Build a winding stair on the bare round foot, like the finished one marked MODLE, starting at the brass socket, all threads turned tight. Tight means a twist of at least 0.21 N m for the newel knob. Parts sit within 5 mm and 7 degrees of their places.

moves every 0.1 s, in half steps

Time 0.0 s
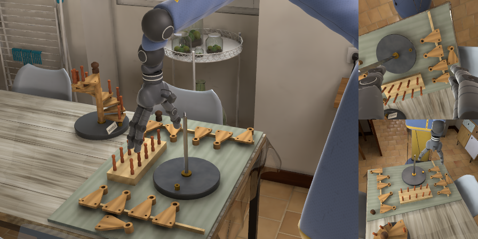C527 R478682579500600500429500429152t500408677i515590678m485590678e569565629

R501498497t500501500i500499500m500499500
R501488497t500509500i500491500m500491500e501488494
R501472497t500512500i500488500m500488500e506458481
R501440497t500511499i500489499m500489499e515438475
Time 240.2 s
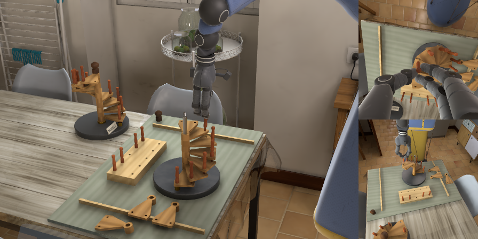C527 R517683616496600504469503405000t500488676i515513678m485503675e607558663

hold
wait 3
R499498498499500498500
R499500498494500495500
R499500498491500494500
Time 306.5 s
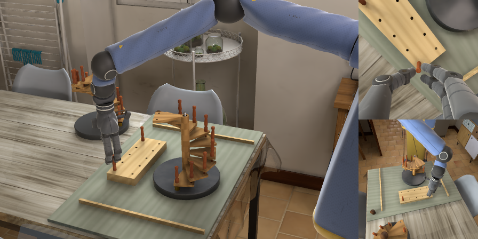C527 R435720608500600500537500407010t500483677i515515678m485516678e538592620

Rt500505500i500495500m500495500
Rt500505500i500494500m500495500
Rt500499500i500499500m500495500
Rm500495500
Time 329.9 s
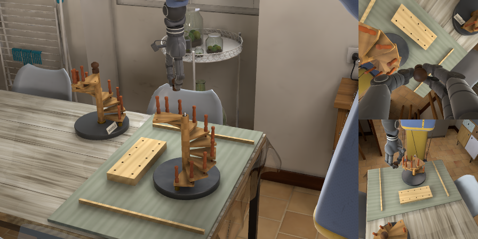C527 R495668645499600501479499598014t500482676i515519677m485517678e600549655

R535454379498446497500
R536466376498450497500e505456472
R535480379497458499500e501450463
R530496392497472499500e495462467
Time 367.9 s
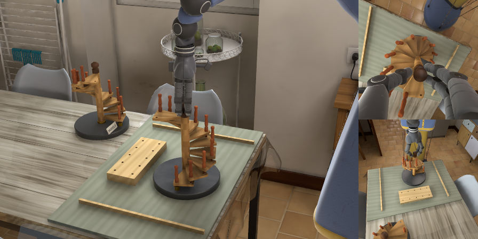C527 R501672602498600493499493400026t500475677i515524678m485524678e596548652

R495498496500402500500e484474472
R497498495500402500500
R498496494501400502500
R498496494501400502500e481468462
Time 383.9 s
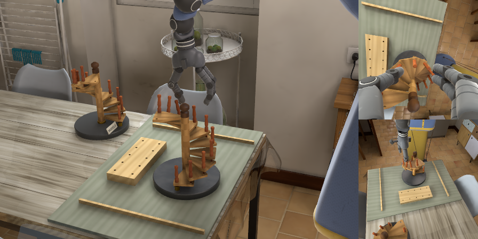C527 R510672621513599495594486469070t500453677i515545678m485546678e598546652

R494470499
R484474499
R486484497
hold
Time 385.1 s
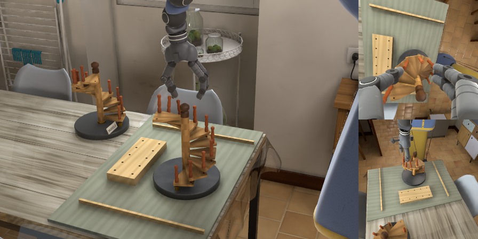C527 R503667621513599495594486469070t500453677i515545678m485546678e593544648

R487496485
R489496484
R487496485
R484498484
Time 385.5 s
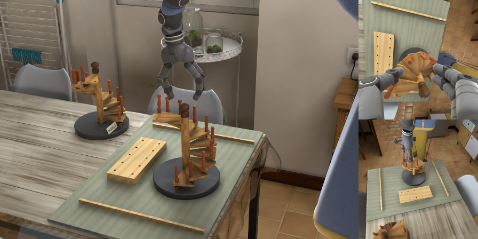C527 R500667619513599495594486469070t500453677i515545678m485546678e591544647

R485498486e481500486
R489496488
R497486492
R503476498
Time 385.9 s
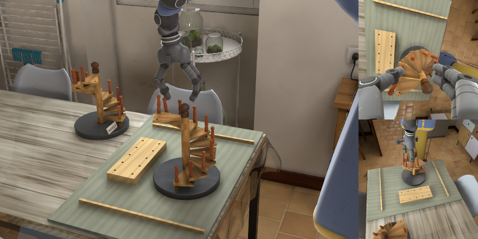C527 R498666617513599495594486469070t500453677i515545678m485546678e589543644

R504456499
R504440495
R507434485501506502500
R512438475502512503500
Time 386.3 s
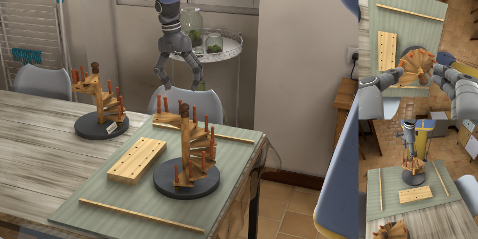C527 R499656616512599495594487467070t500453677i515545678m485546678e592538643

R522444458505522507500
R529446444505530511500e544480511
R534448433506534513500e546480510
R532452437505534511500e538484506
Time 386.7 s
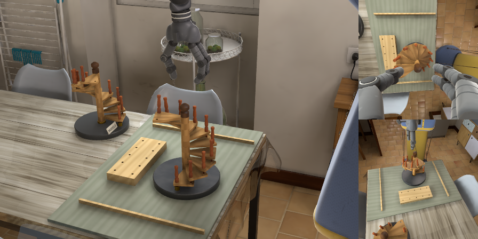C527 R504645606504600498586495449070t500453677i515545678m485546678e601533644

R524464450505526507500
R515478468502516503500
R506488484501508502500
hold
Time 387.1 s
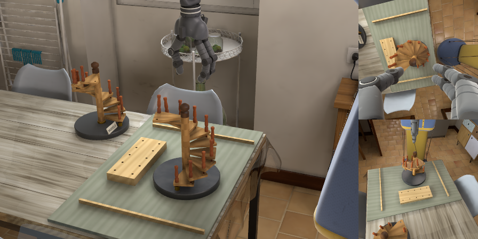C527 R507640599500600500578500438070t500453677i515545678m485546678e605531644

hold
hold
hold
Re501496497
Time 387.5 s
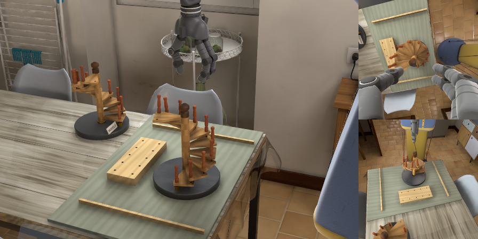C527 R507640599500600500578500438070t500453677i515545678m485546678e605531644

Re503488493
hold
hold
hold
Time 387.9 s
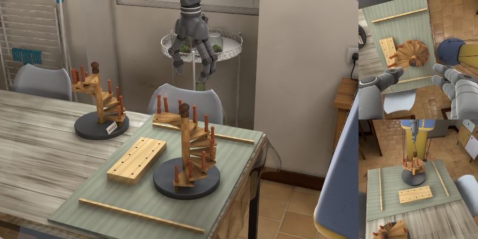C527 R507640599500600500578500438070t500453677i515545678m485546678e606529642

R499498498
hold
hold
R511504488499500498500
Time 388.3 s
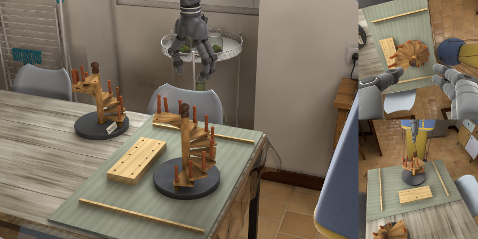C527 R507640599500600500578500438070t500453677i515545678m485546678e605529642

R523512477498500497500
R545526459495500493500e505514514
R562536445493500490500e505520518
R574546435492500488500e503526525
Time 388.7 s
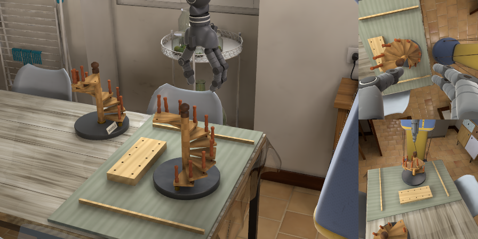C527 R517646590505600496578494438070t500453677i515545678m485546678e606531645

R574550432490500490500e496532527
R561558444492500491500e489538527
R542568462494500492500e481544525
R521582481e470552523
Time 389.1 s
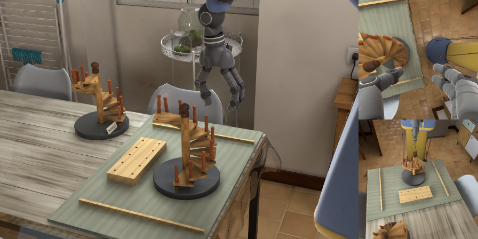C527 R528657581510599492578487438070t500453677i515545678m485546678e604538649

R506596491e464560525
R501602497e461564524
R501604497e461564522
R502598496e462562519
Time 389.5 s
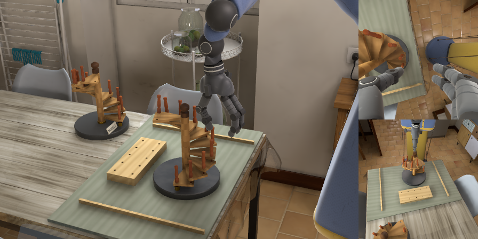C527 R529682580512599491577486438070t500453677i515545678m485546678e595550653

R502588496e466562518
R502564499e479546515
R503540505e494530512
R506516508e506514513
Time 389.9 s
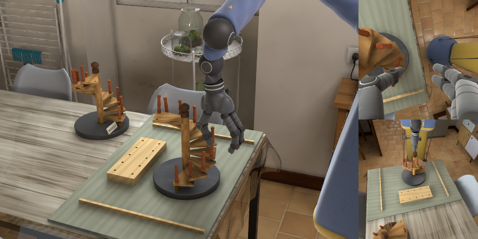C527 R529694581511599491577486438070t500453677i515545678m485546678e590559655

R506504513
R507496514
R506496513
R502484503
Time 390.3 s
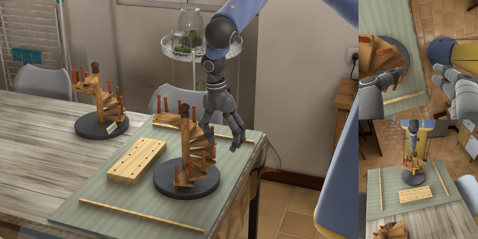C527 R531694584511599491578486438070t500453677i515545678m485546678e592560657

R498474497
R502470506
R509476520
R515486536
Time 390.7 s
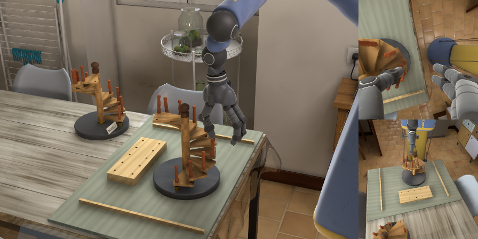C527 R532689587511599491578486438070t500453677i515545678m485546678e596557658

R516494545e544496521
R510498539
R500496524
R496498515
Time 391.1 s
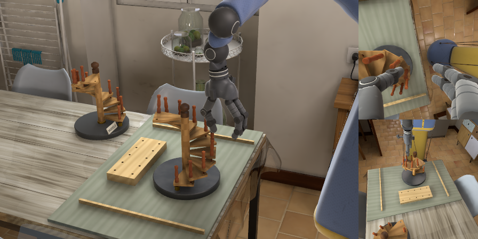C527 R533689594511599491578486438070t500453677i515545678m485546678e602556660

R496496512
R501486504
R502472496
R503452493
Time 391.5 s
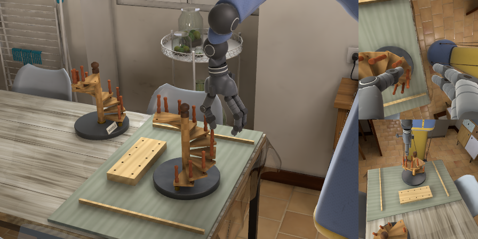C527 R533687596511599491578486438070t500453677i515545678m485546678e604555661

R501434494
R499426496e528460488
R499428496e527458486
R501428497e525462487
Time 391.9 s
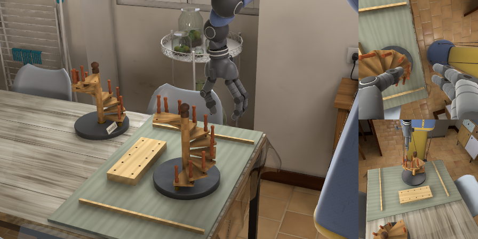C527 R533671595510599492578487438070t500453677i515545678m485546678e610547658

R499432498e525468490
R493450507e516480491
R482470520e507490495
R465486541e494500499
